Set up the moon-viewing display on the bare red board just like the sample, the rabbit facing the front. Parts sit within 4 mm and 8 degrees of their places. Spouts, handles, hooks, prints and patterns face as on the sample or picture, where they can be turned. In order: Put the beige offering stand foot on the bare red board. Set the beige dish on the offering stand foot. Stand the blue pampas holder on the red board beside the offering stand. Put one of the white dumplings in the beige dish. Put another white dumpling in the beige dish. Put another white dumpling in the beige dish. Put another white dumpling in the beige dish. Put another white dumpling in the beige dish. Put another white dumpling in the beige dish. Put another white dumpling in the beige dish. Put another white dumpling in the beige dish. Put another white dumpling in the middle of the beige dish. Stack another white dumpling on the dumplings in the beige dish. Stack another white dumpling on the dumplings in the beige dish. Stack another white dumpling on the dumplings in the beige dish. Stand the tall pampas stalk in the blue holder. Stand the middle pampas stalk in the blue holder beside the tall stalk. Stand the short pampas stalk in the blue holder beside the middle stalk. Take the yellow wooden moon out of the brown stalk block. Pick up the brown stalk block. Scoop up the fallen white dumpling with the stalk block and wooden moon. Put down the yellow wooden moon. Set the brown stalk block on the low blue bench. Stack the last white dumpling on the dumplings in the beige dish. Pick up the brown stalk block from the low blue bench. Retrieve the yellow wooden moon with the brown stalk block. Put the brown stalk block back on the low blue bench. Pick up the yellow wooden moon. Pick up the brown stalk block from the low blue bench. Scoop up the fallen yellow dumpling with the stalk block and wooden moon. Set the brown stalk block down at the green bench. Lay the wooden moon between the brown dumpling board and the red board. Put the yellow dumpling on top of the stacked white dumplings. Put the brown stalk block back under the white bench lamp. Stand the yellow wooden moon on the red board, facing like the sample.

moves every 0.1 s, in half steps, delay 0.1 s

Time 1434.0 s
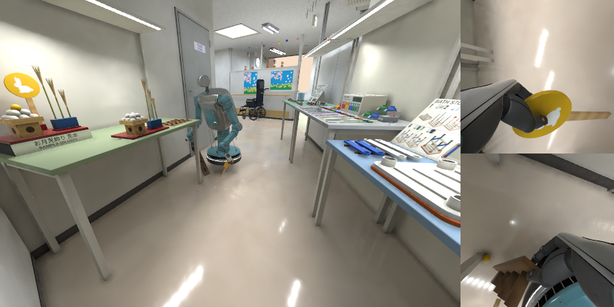C522 R390685732559555441473582549007t515532625i522553625m504555625e390602808 L495690660501580560440452564004t515465624i521447626m505446625e517600697

R481506494495478497500 L514512513511476504500
R481508494495480495500 L512512511511476504500
R481508494493478495500 L512514513513476505500
R481508492495478495500 L512514513513476505500
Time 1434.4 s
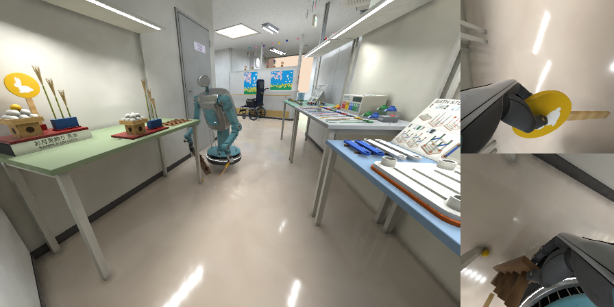C522 R387687731569552450467584542007t515532625i522553625m504555625e384602803 L497693663488574566432445549004t515465624i521446626m505446625e516601696

R481508492495478495500 L514512513511476504500
R483508493495478495500 L514512511511476504500
R481506492495480497500 L512512511511476504500
R483506493495480497500 L512512511509480504500
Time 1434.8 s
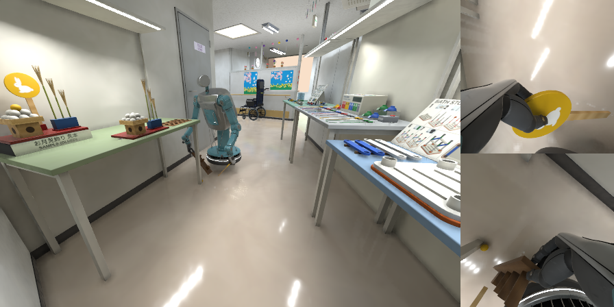C522 R383689730578549461463587534007t515532625i522553625m504555625e379602797 L499695666473567569427439530004t515465624i521446626m505446625e514602694

R487506495497482495500 L510510510509482504500
R490504498497488495500 L507508507507486504500
R494500499498494498500 L505504503504492501500
R496500497
